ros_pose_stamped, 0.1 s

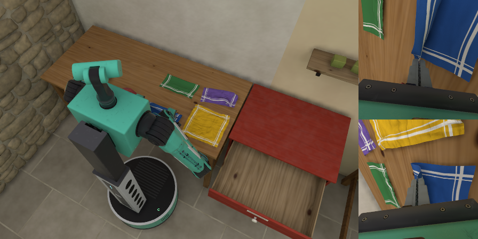R 406 -117 880, 58 1 -81, -81 0 -58, 2. L 410 127 877, 59 0 -81, -81 -2 -59, 2. Base. Camera -382 -637 2385, 44 27 -85, 47 -88 -4
right_pose: {position: {x: 0.4065, y: -0.1170, z: 0.8797}, orientation: {x: -0.675, y: 0.671, z: -0.215, w: 0.217}}
right_gripper: {position: 0.0020}
left_pose: {position: {x: 0.4105, y: 0.1274, z: 0.8774}, orientation: {x: -0.679, y: 0.666, z: -0.221, w: 0.217}}
left_gripper: {position: 0.0019}
base: {forward: 0.0000, left: 0.0000, turn_left: 0.000}

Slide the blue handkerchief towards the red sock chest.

right_pose: {position: {x: 0.3864, y: -0.1161, z: 0.8675}, orientation: {x: -0.667, y: 0.662, z: -0.241, w: 0.243}}
right_gripper: {position: 0.0049}
left_pose: {position: {x: 0.3905, y: 0.1284, z: 0.8662}, orientation: {x: -0.670, y: 0.657, z: -0.247, w: 0.243}}
left_gripper: {position: 0.0047}
base: {forward: 0.0000, left: 0.0001, turn_left: 0.000}
